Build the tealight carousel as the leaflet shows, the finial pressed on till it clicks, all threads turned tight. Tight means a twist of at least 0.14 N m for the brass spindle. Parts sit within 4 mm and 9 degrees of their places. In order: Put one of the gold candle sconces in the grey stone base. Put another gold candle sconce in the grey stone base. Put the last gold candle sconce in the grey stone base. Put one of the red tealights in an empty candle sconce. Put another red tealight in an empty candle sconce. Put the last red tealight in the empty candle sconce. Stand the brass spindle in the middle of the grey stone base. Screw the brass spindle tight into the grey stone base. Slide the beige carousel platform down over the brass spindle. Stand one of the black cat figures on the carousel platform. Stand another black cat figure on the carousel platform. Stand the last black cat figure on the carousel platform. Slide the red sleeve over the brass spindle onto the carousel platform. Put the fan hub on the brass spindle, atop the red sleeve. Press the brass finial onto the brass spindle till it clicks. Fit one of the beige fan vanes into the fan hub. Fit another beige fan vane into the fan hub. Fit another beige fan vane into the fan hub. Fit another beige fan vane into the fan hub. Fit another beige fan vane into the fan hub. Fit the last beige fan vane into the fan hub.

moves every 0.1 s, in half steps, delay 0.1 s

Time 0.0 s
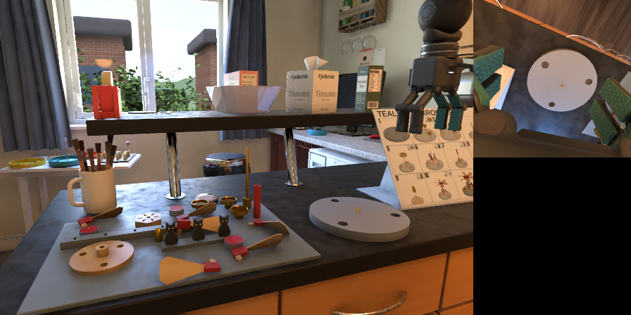C512 R599522406500600500409500459112e623378324

hold
B500500504
B500500513
B500500525
R496500500 B500500538
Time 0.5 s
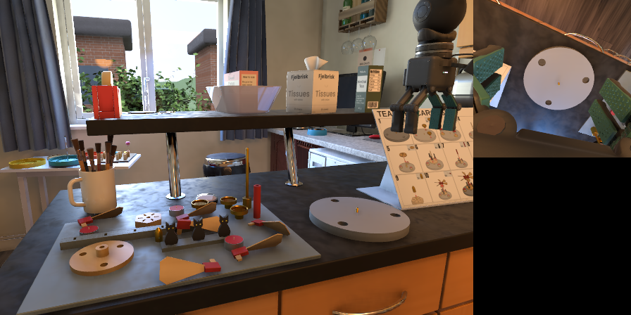C512 R595522406500600500410500457112e621378324

B500500549
R496500500 B500500559
B500500566
R497498497 B500500572
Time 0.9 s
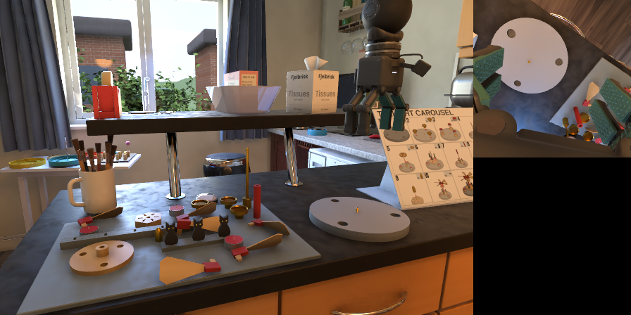C512 R565522403500600500418500443112e606378327

R497498497 B500500575
B500500575
B500500574
B500500570
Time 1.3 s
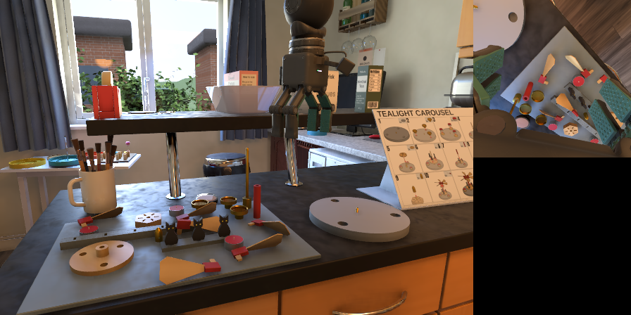C512 R526522391500600500433500426112e583378326

B500500564
R502500499 B500500555
B500500545
R503500501 B500500534
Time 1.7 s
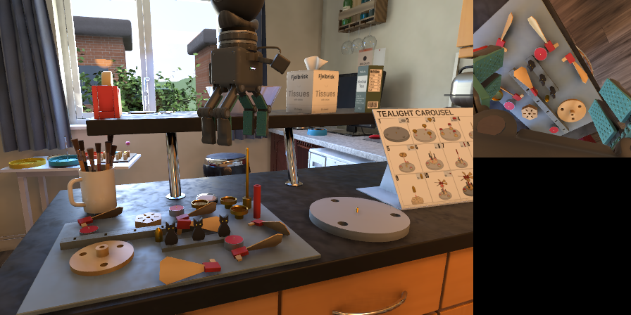C512 R496522375500600500448500415112e564378321

B500500522
R503498501
R505498502
hold
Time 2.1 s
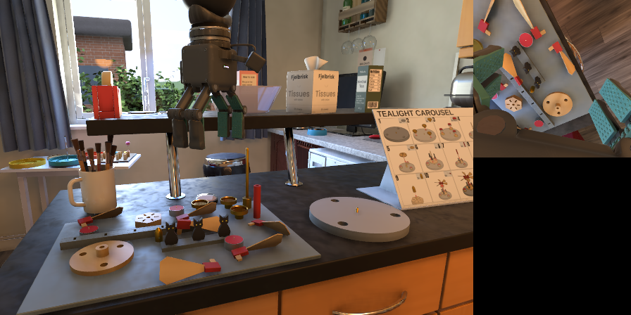C512 R488522370500600500452500412112e557378319

hold
R497500499
hold
hold
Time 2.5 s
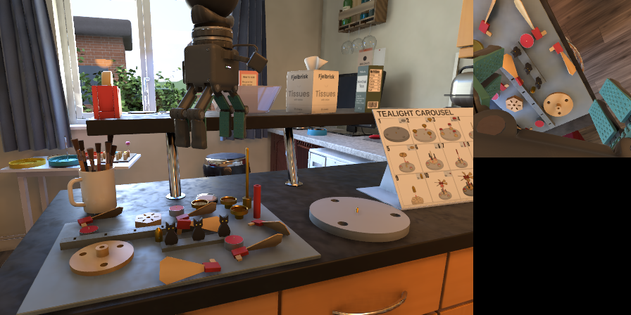C512 R489522370500600500452500412112e557378319

hold
R503508512501494502460
R506520528499488503460
R512538553498478505460
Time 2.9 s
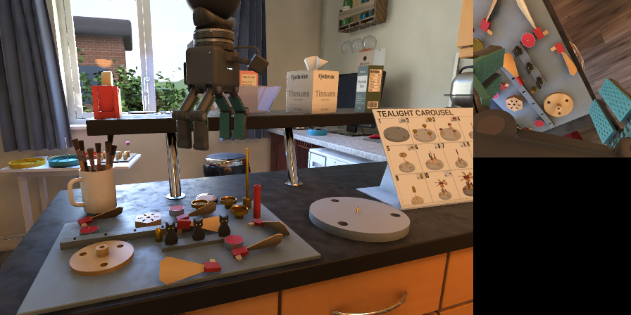C512 R489523372499600500455500411106e558378320

R517552575498470507465
R519558587499464509500
R520562589502462510500
R521562591502460510500
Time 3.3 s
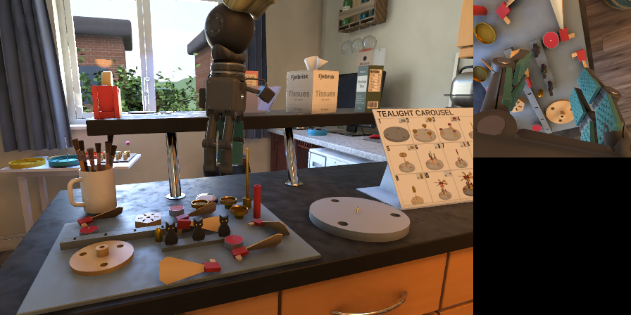C512 R493535389494600498477496403062e562386341

R521562591502460510500
R521564593502462510500
R521562591504462509500
R516554580504466509500
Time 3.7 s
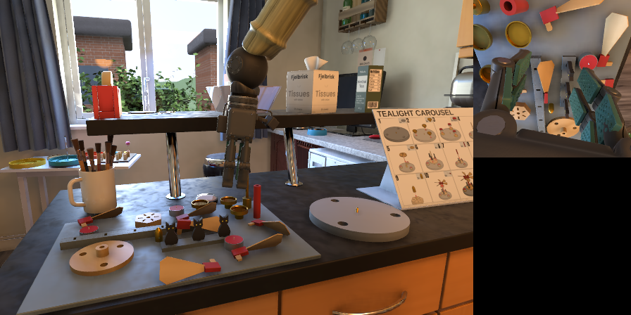C512 R498549409488599495507496400062e572399366

R513544566504472509500
R510530548505480507500
R506520528504488505500
R500506511503494503500
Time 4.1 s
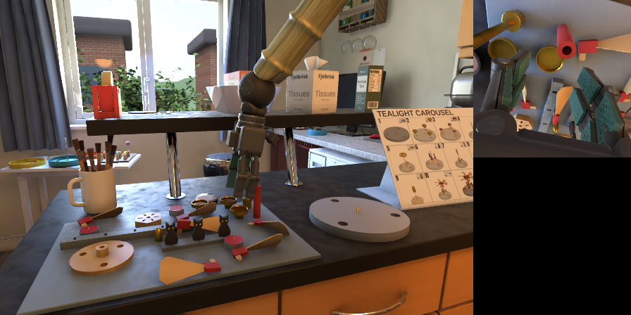C512 R501558422484599495526499403062e581413381

hold
R499498498
R501500497500500500500
R499502498500500500494
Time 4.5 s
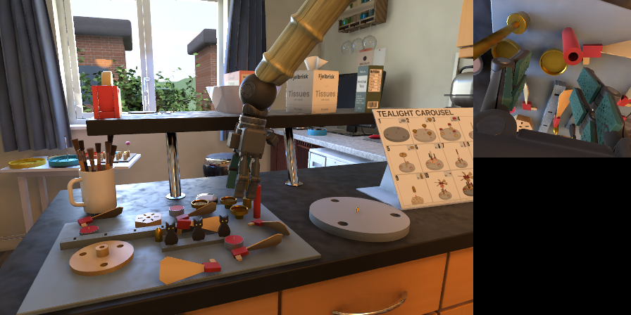C512 R501559423483598495528500404062e582414382

R499514496
R499530496
R499540496
R497542499
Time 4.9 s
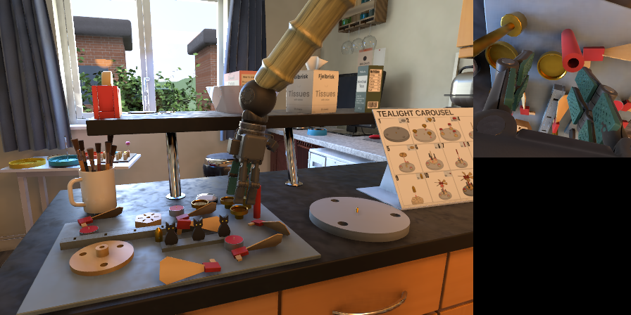C512 R501563422483598495528500404056e580416383

R499534498
R499522498500500500500
R501510497
hold
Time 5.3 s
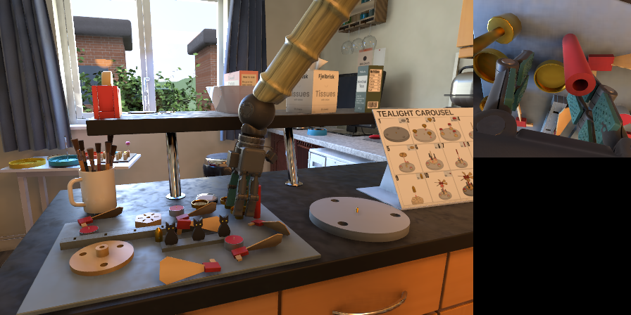C512 R501570422483598495528500404056e577420385

hold
R500498500500500500460
R500498500500500500460
R499498498500500500460
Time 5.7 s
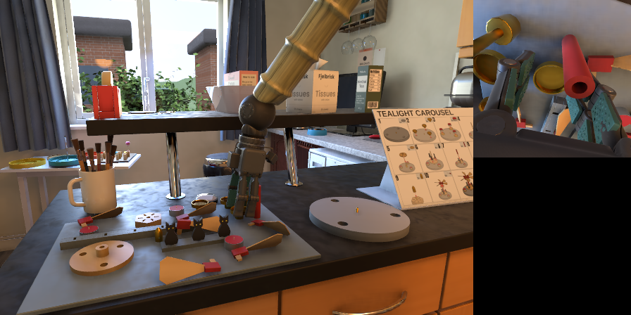C512 R501570422483598495528500404046e577420386

R499498498500500500490
R499498498500500500490
R499498498500500500490
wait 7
R499498498
hold
hold
R499478498
R500458494500498500500
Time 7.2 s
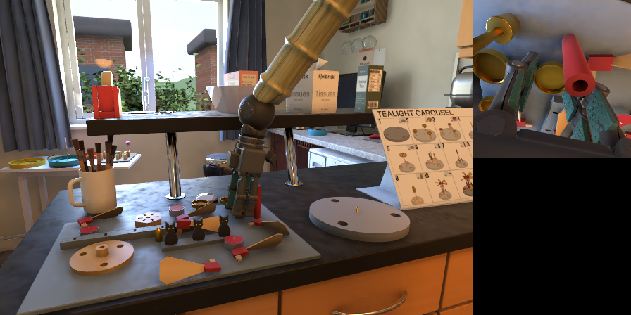C512 R500570422483598495528500404043e577420386

R502446473500494500500
R505446447500490500500
R508460415501482497500
R515478395501476497500
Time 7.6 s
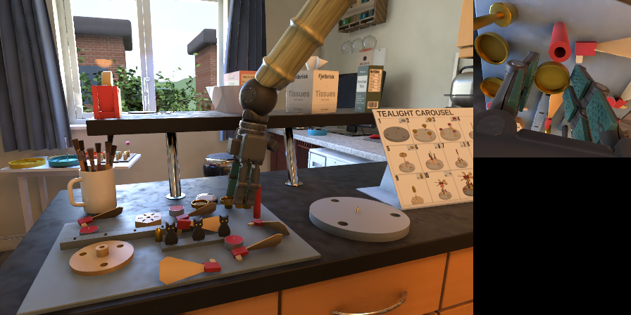C512 R501560417483598494532500405043e581413381

R542486404499470498500
R574484430497466499500
R600484471497466499500
R615488504497470499500
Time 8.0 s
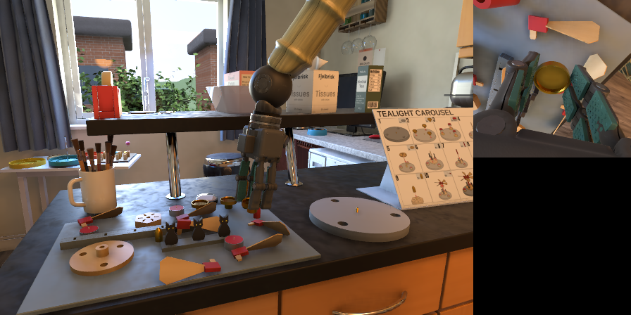C512 R510556397486599492552500414043e588404375

R616490523497474499500
R615492530499474498500
R615490530499474498500
R614492528499476498500e584496484
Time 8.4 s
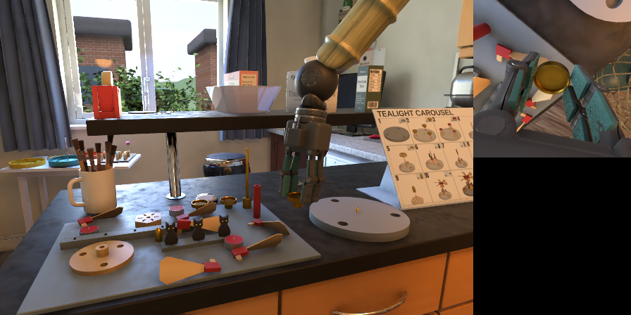C512 R535553401487598488569500427043e615405377

R605502526499478498500e535480475
R583510521499482498500e500478478
R546522514499488498500e473486491
R517528506e458494502
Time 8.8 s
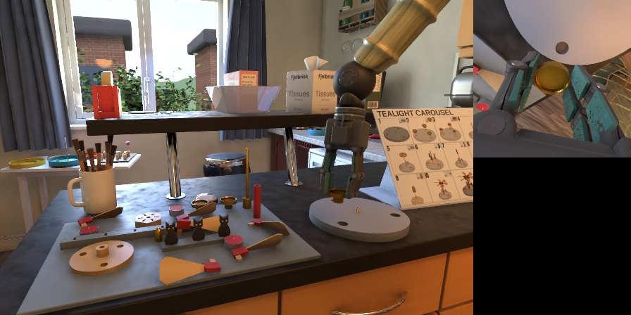C512 R557553406489598485580500439043e627402374

R503524503
R498512501
hold
R501498497
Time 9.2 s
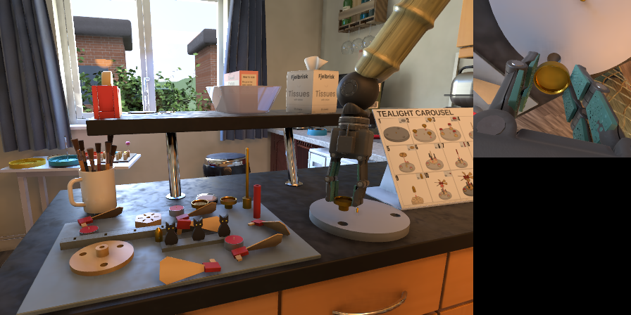C512 R559558407490598485581499441043e621402375

hold
hold
hold
hold
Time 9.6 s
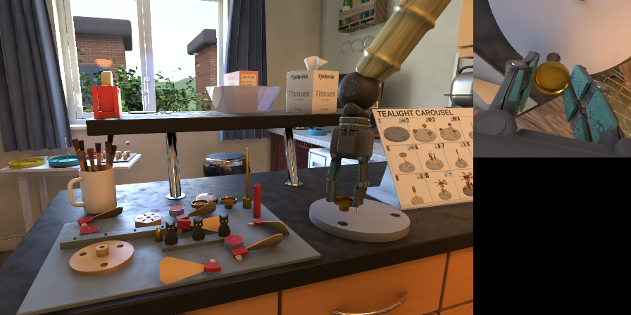C512 R559558407490598485581499441043e621402375

R500512500502500499500
R500524500
R500528500
R500526500501502502500
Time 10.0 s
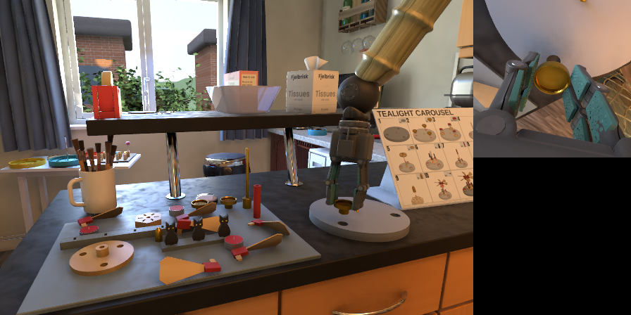C512 R559561407490598486581499441043e619404376

R500522500
R501520497
R499520498
R499520498
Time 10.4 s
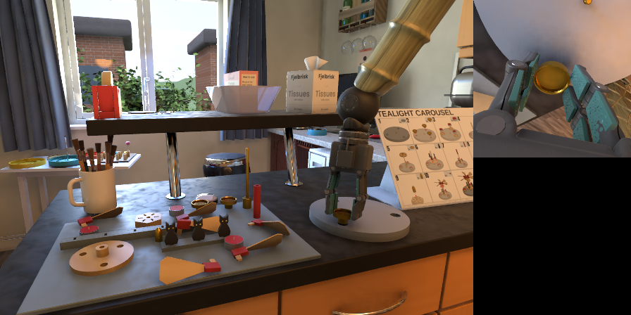C512 R559566407490598486580500440043e618407379

hold
hold
hold
R499500498502500499514
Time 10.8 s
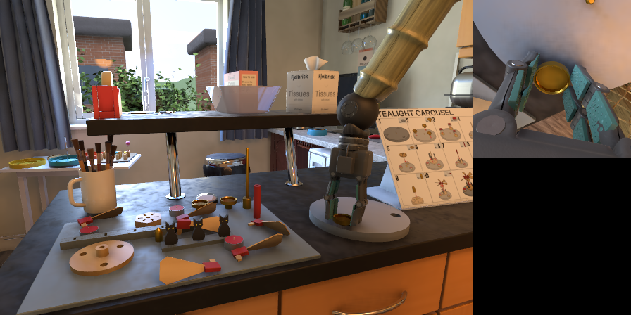C512 R559569407489598486580500440043e617408380

hold
hold
hold
R500496500
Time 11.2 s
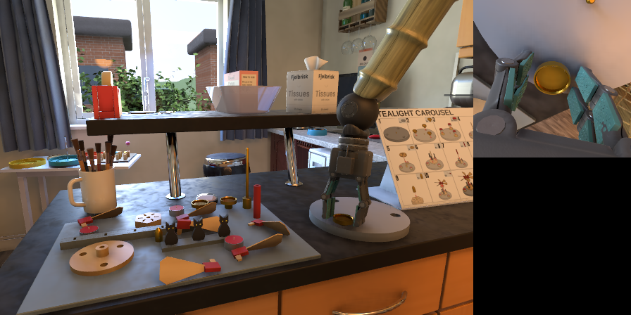C512 R559569407490599487580500440057e616408380

R499480498
R495464498500502500505
R473450498503516501500
R444444500507532502500
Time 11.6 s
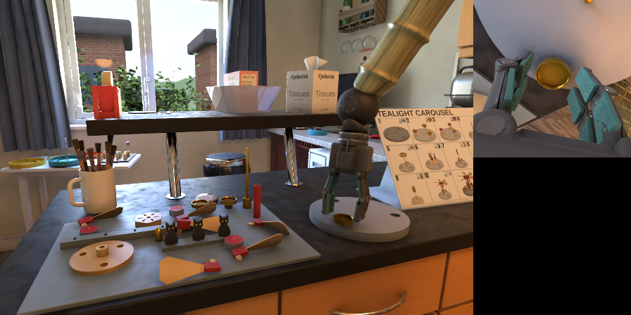C512 R559565407490599486580500440059e617406378

R415450501512546504500
R395460500514558508500
R387464503513564512500
R389468507510566515500
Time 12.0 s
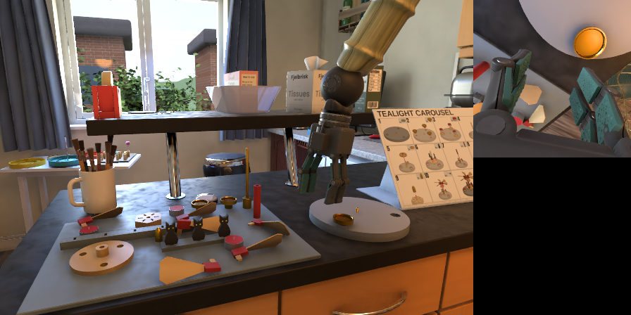C512 R542555408484599499556508417062e601395368

R389474513510566520500
R386480521509566524500
R385488530508566527500
R389498539507566529500
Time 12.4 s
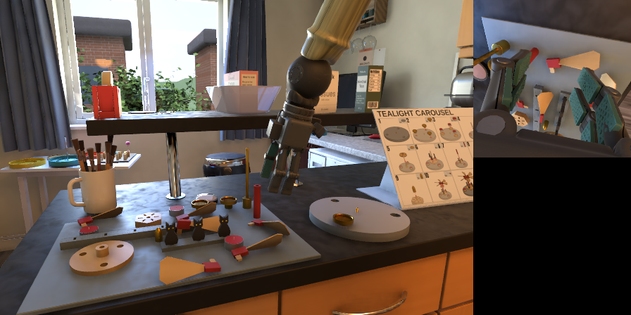C512 R517549411475595517507519402062e577391357

R394508548506564532500
R399516555503562535500
R405520559501558536500
R409522559501552536500
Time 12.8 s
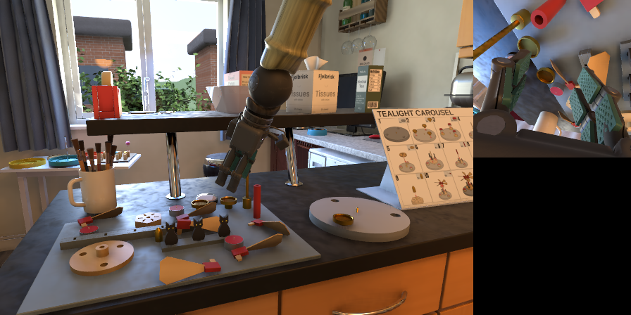C512 R494551421467588535456518412062e557397354

R422520552502544533500e468550538
R439516541503536529500e483544539
R460510529502524521500
R477506518501514513500
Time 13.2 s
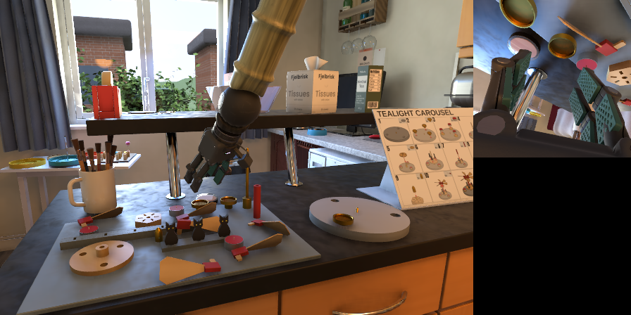C512 R477555432462579548426505432062e548407360

R488502509501506508500
hold
hold
R502498499500500500500
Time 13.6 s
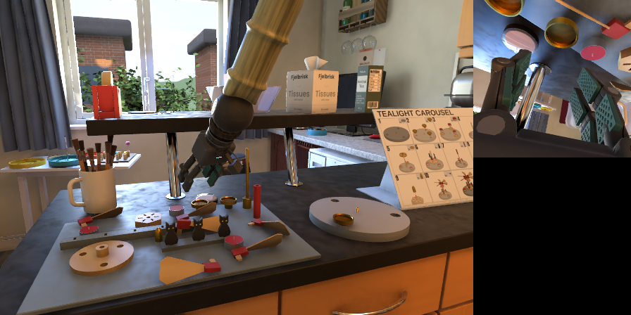C512 R473556435460576551422500437062e548410363

R499500498500500500494
R501514497
R504532499
R504542500
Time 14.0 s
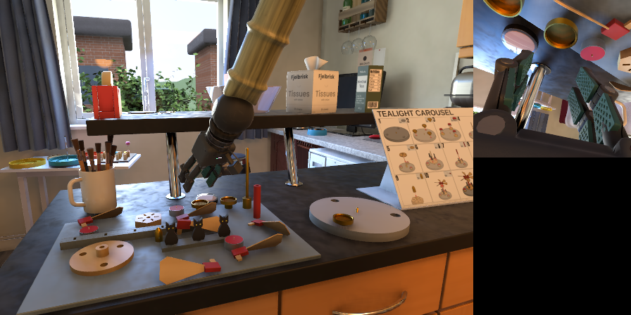C512 R473557434460576551422500437057e548411364

R503544501
R500534500
R499522498
R499508498
